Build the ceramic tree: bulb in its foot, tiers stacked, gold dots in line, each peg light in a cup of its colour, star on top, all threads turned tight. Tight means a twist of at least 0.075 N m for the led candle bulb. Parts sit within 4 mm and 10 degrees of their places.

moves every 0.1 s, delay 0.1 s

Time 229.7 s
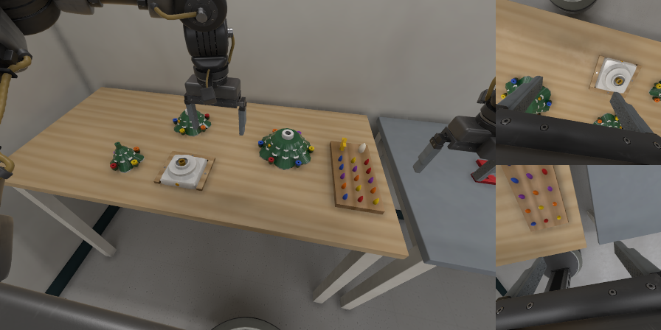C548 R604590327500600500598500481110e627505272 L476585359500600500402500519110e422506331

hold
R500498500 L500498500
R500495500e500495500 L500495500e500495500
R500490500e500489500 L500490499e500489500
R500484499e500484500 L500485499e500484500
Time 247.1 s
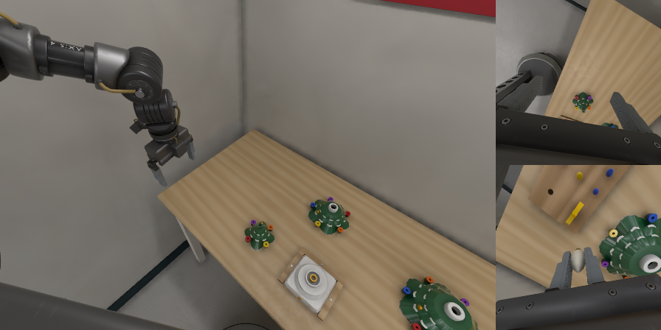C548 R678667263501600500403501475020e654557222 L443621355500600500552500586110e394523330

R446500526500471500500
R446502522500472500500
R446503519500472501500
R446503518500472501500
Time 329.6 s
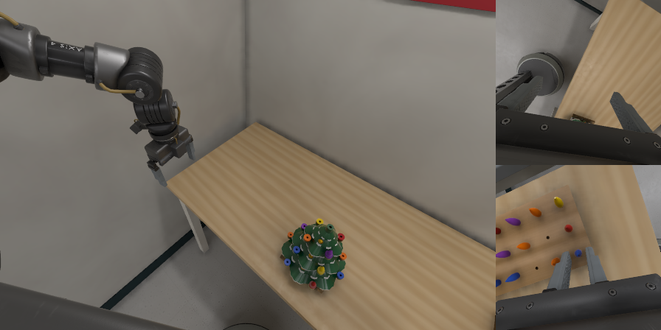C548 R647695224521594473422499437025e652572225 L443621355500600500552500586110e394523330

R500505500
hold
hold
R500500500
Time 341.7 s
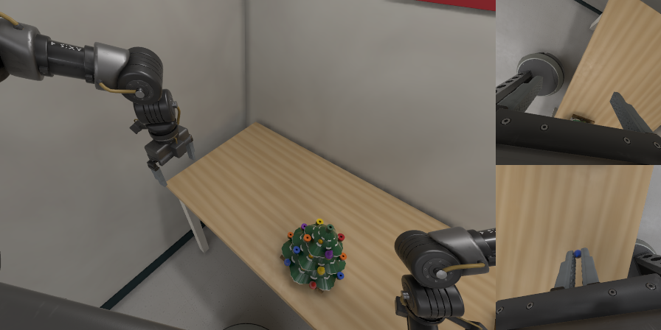C548 R593668270532594490470500405011e613570298 L443621355500600500552500586110e394523330

R440489516500487500500e411489549
R440490518500487500500e413484537
R440490520500487500500e419483525
R441491522500487500500e432486514
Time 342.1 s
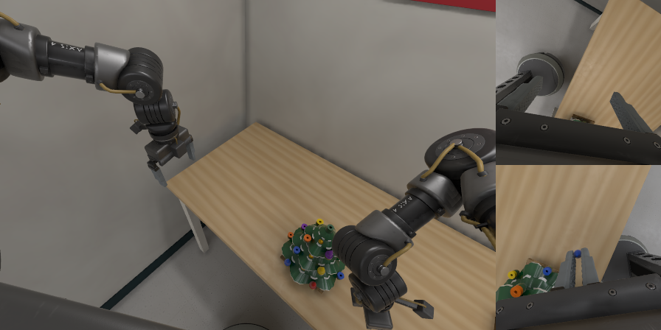C548 R568663277534594497489501401011e575563316 L443621355500600500552500586110e394523330

R443492525499487500500e446487507
R445493530499488501500e456485503
R449493536500489501500e465485501
R457494542501490500500
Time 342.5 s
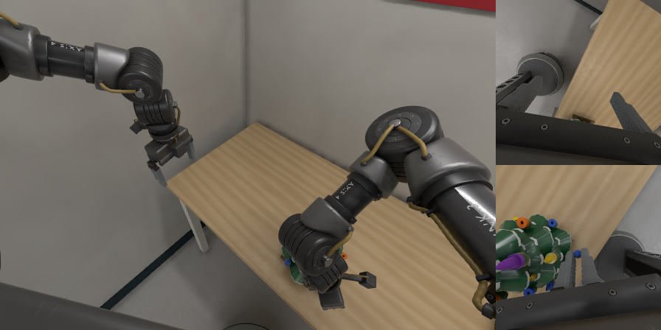C548 R543660289534594502507500400011e555557317 L443621355500600500552500586110e394523330

R468496548500492500500
R480498549500495501500
R493501541
R502501529501499500500
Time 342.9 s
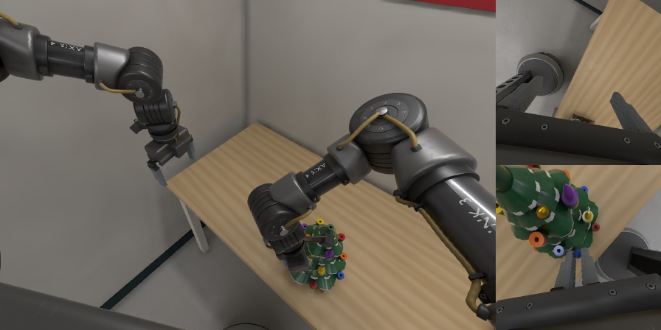C548 R531658309534594505517499401011e552554317 L443621355500600500552500586110e395523330

R504501515
hold
hold
hold
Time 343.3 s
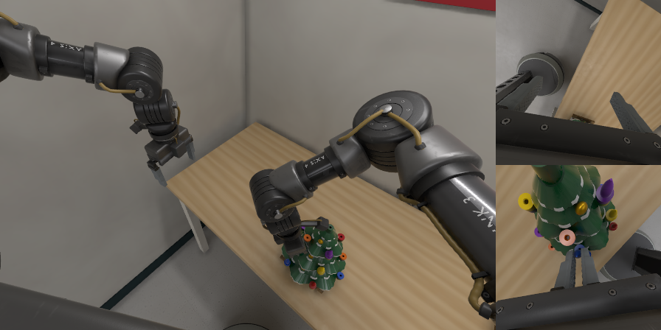C548 R531659315534594506518500402011e552553317 L443621355500600500552500586110e394523330

hold
R502505500
R503510500
R502511500
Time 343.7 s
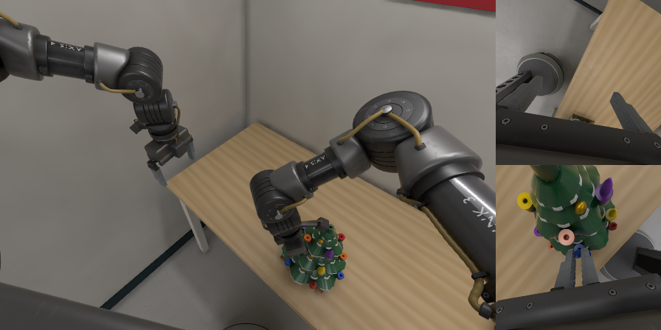C548 R532660314534594506518500402011e553555317 L443621355500600500552500586110e394523330

R500510500
R500511499
R500511499
R500507500
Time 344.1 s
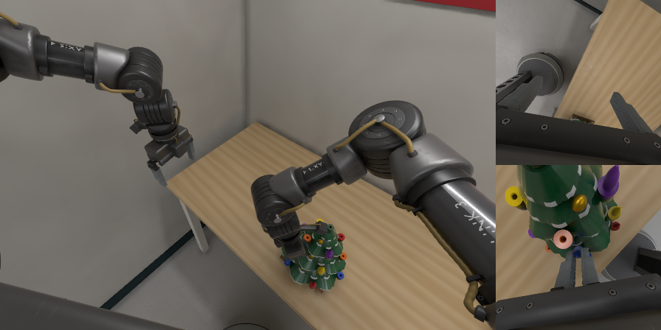C548 R532665314534594506518500402011e552559317 L443621355500600500552500586110e394523330

hold
hold
hold
R500500500500500501511
hold
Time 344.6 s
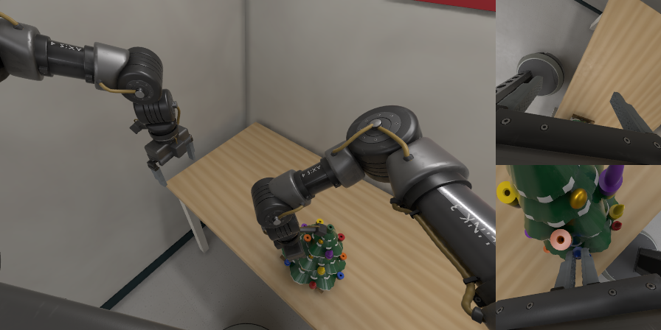C548 R532666314534594506518500402011e552559317 L443621355500600500552500586110e394523330

hold
hold
R496494499
R488485497
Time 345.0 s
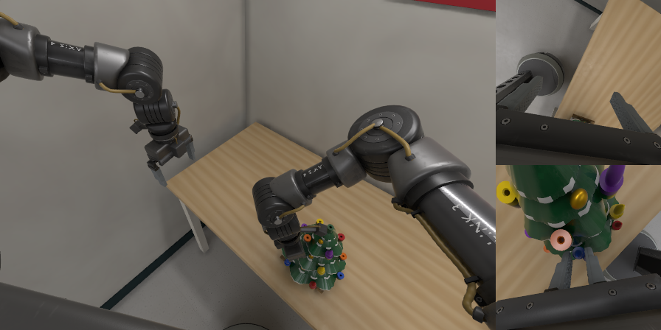C548 R532666314533594506518500402022e552559317 L443621355500600500552500586110e394523330

R488479487
R497478469
R511480455e499488501
R525484448e497482500 Le500501500
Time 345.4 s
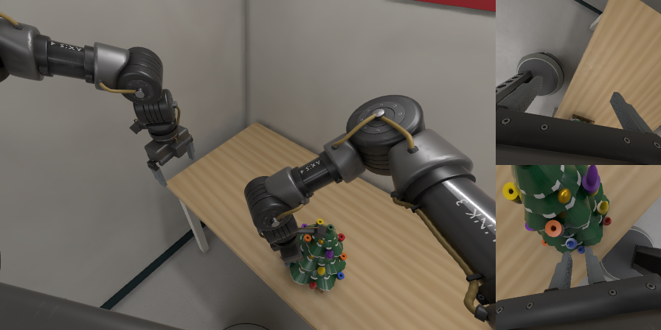C548 R530657305533594507518501402022e551553317 L443621355500600500552500586110e395523330

R538491450499501500500e503489500
R550499455499503499500e516504501
R556509463499506499500e531518502
R559515472499510500500e546523499
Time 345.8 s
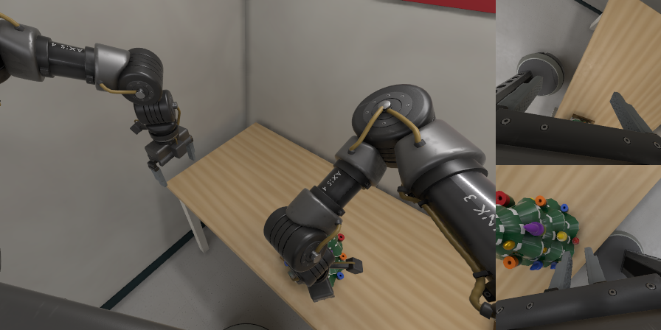C547 R547655286533594506515500401022e557554318 L443621356500600500552500586110e394523331

R562518477499514500500e561523495
R563521479500515500500e569522490
R561522480500516500500e580522480
R561522480500517500500e592522466
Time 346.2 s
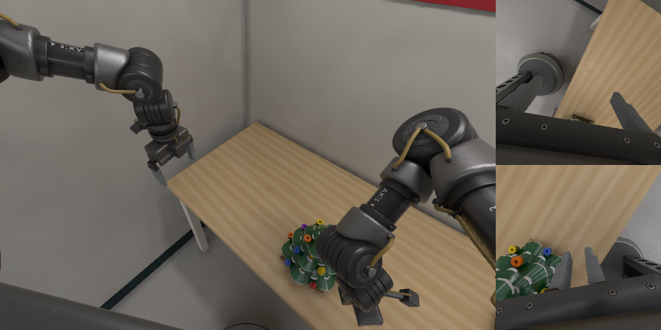C548 R573663276533594498495500400022e586563313 L443621355500600500552500586110e394523330

R560521480500518500500e595518452
R559521478500518500500e595518435
R559521476500518500503e589516421
R560520474500518500500e577514409
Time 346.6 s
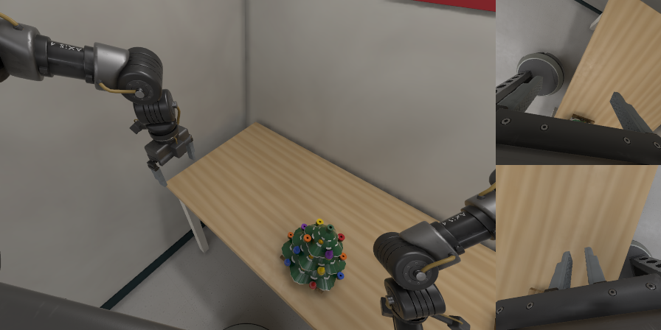C548 R598673267532594489469499405022e627571286 L443621355500600500552500586110e394523330

R559518472500517500500e562508407
R558516469501517499500e546503411
R556515467501516499500e533498417
R555513464500515500500
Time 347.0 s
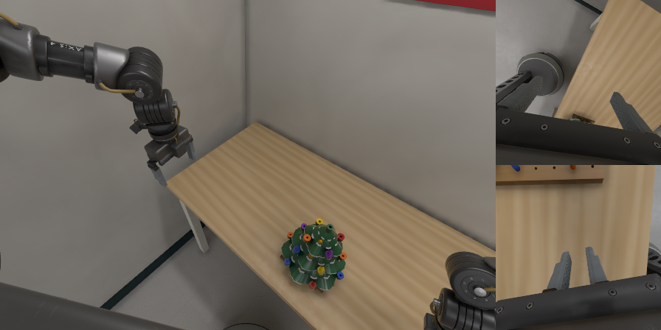C548 R623681255528594481445500416025e648573249 L443621355500600500552500586110e394523330

R554512462500513500500
R551511462501509500500
R544508464501505500500
R532506470
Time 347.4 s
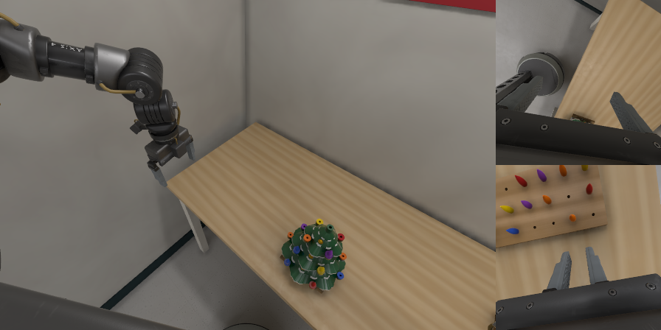C548 R647686238525594477432500427025e653568227 L443621355500600500552500586110e394523330

R520504480
R508501492500500500500
R501500499
hold
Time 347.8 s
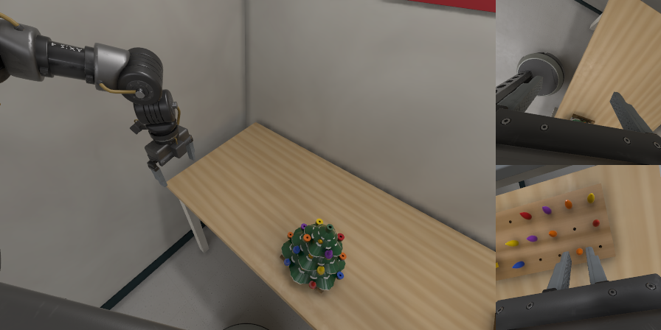C548 R654688232524594477431500427025e653567223 L443621355500600500552500586110e394523331

hold
hold
hold
R499500500
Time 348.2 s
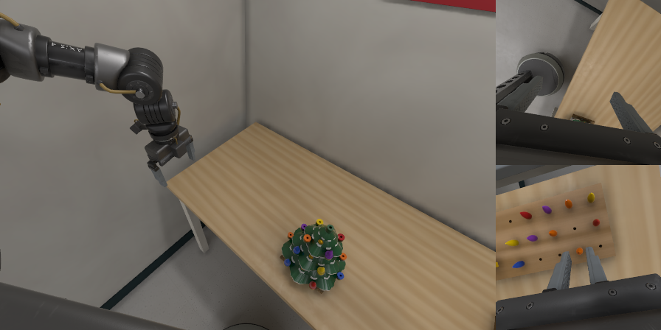C548 R654688231524594477431500427025e653567223 L443621355500600500552500586110e394523330

hold
R499500500
hold
hold
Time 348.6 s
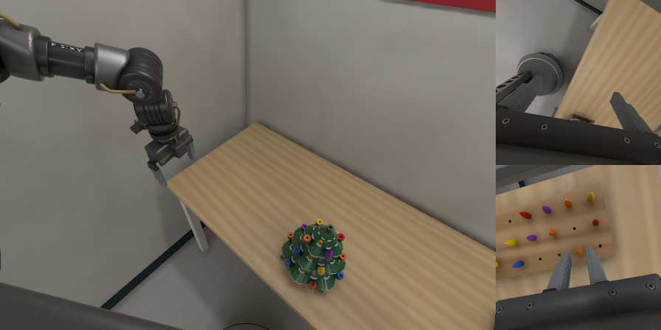C548 R654688231525594477431500427025e653567223 L443621355500600500552500586110e394523330

R501513500
R501525500
R500522500
R500513501500500500484
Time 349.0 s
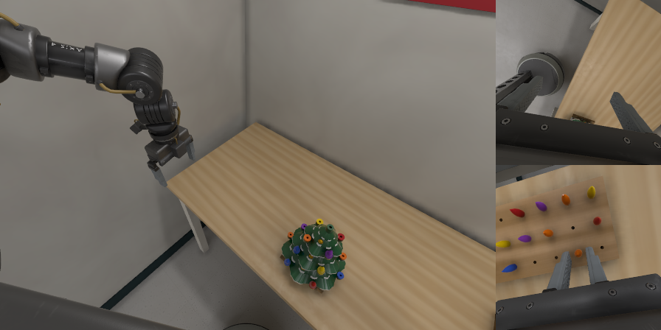C548 R654695231525594477431500427025e652572227 L443621355500600500552500586110e394523330

R500506500
hold
hold
R500497500
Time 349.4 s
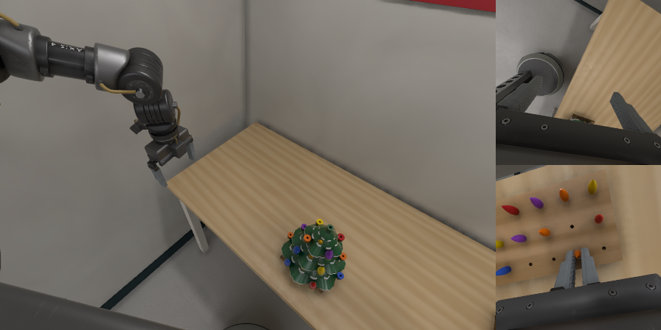C548 R654697231525594477431500427011e652573228 L443621355500600500552500586110e394523330

R500488500
R497479502500500500497
R484478514
R470480525
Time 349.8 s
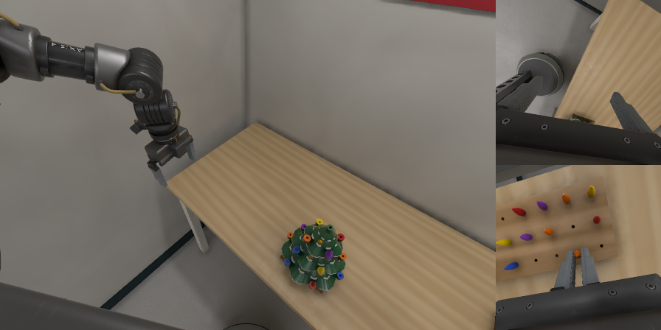C548 R651690234524594477431500427011e652569226 L443621355500600500552500586110e394523331

R458481534
R452481537
R450480537
R448479536
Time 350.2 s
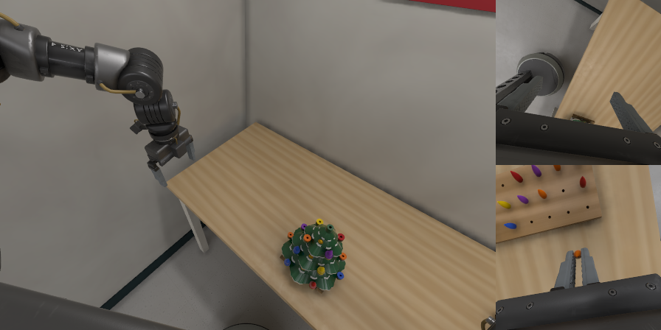C548 R632681248524594477431500427011e650572239 L443621355500600500552500586110e394523330

R446478533500497499500e481508564
R445477531500493499500e473499577
R446476530499489500500e463490584
R446476529499487500500e450483587
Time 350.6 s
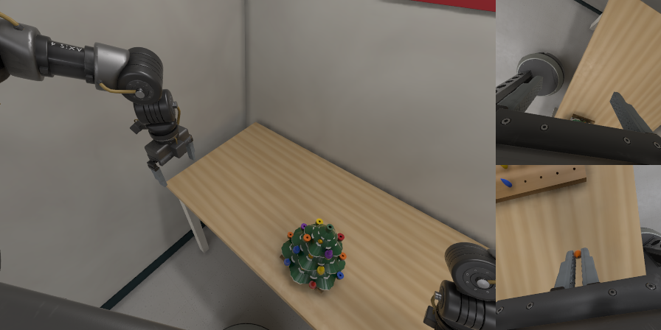C548 R609671262527594480439500421011e639572270 L443621355500600500552500586110e394523331

R446475528499485500500e437478585
R446474526499484500500e430477575
R446474524500483500500e422474565
R446474523500483500500e420473552
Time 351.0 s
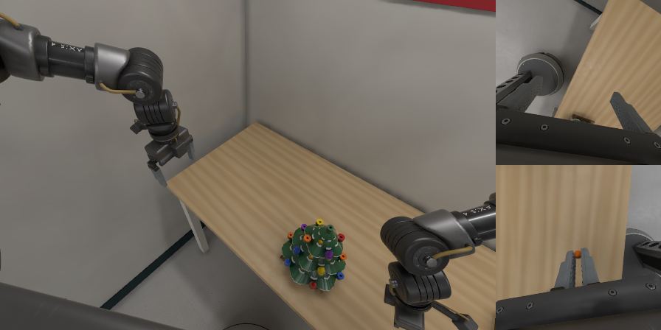C548 R586660273531594487459500409011e610562302 L443621355500600500552500586110e394523330

R445474524500482500500e418465543
R445475525499483500500e424466529
R446475527499483500500e435469517
R447477530500484500500e440462510
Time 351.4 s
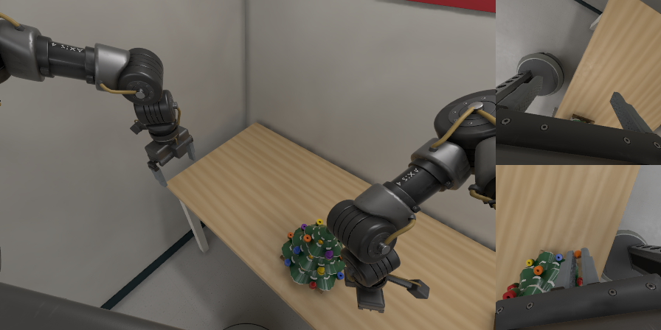C548 R563649284534594495484500401011e578548316 L443621355500600500552500586110e394524330

R451480536500486500500e447463503
R456483542500488500500e464472499
R463490548500492501500e479484498
R473496552
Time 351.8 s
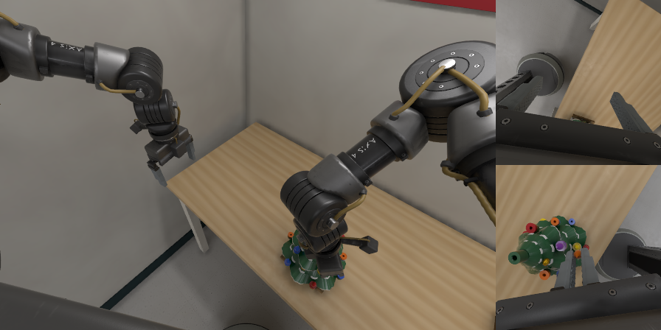C548 R543642302535594501502500400011e560535317 L443621355500600500552500586110e395523331

R485502547500499501500
R494506535
R499505519
hold
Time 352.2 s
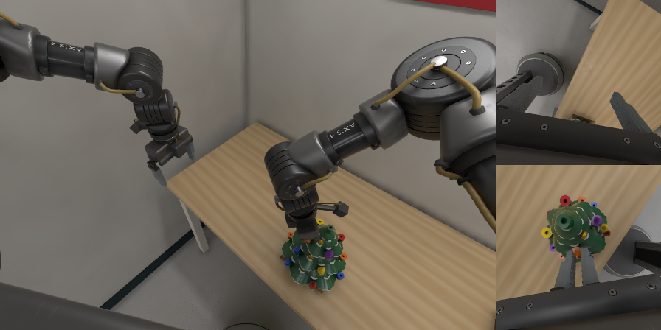C548 R538643317534594500503499400011e558536316 L443621355500600500552500586110e394523330

R501500500
hold
R500501500
R500505500
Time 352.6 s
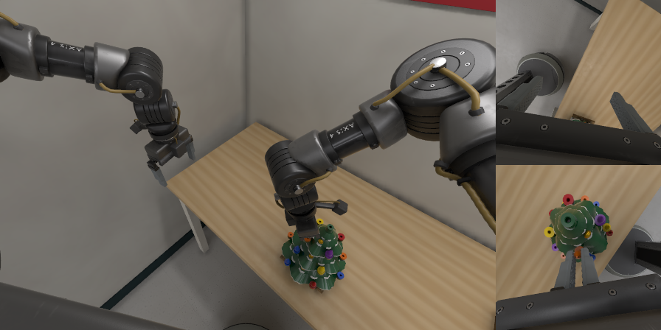C548 R538643318534594501503500400011e559536317 L443621355500600500552500586110e394523330

R499510499
R499511499
R500510499
R500510500
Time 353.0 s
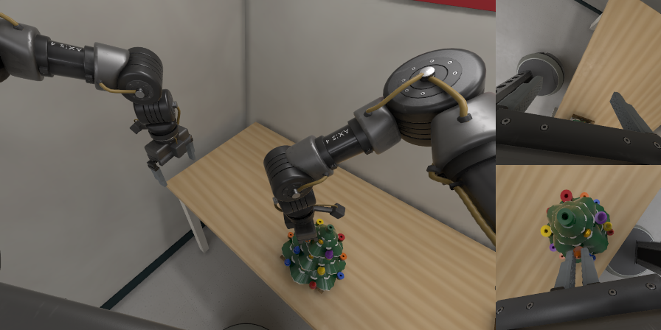C548 R538648317534594501503500400011e558540317 L443621355500600500552500586110e394523330

R500510500
R500507500
R500503500
hold
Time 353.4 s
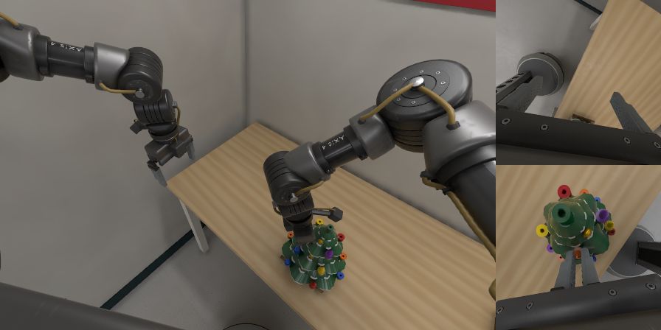C548 R538651317534594501503500400011e557542317 L443621355500600500552500586110e394523330

hold
R500499499500500500511
hold
hold
hold
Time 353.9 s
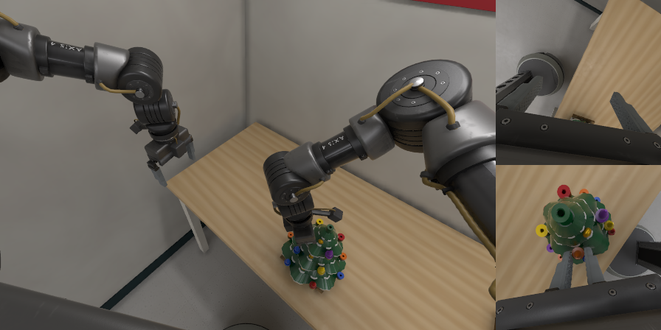C548 R538650317534594501503500400022e557542317 L443621355500600500552500586110e394523330

R499499500
R492491500
R487481498
R495476487500502499500
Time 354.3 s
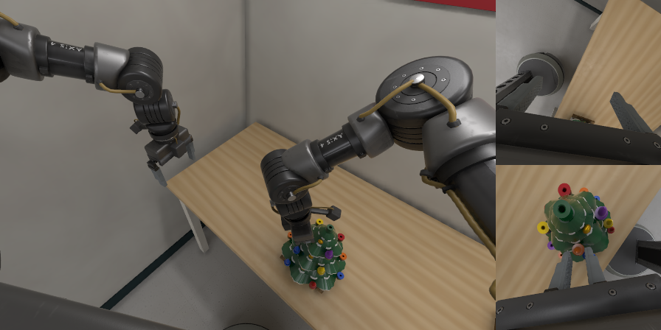C548 R535647317534594501503500400022e555539317 L443621355500600500552500586110e394523330

R508476475500505500500
R526479465500509500500
R541485460500511500500e534485496
R551496460500512500500
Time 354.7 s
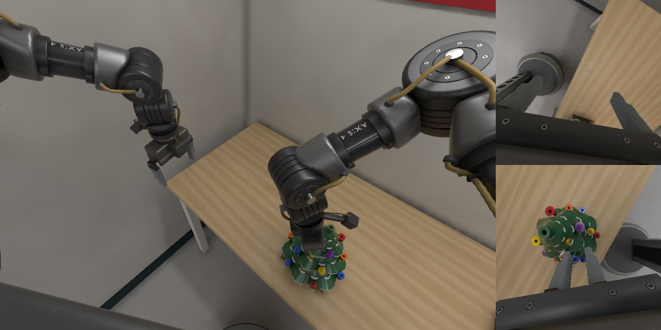C548 R545638304534594498491501400022e565532316 L443621355500600500552500586110e394523330

R556507463500514500500
R557516467499515500500
R556520470499515500500
R556523471499515500500e557521484
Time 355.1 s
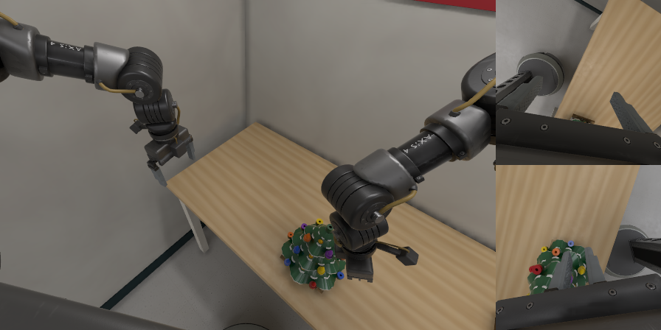C548 R569643289533594490470500405022e588538312 L443621355500600500552500586110e394523330

R555524472500515500500e558521478
R556525472500515500500e565527468
R555526472500515500500e571531457
R554526472500515500500e569530447 Le500500500
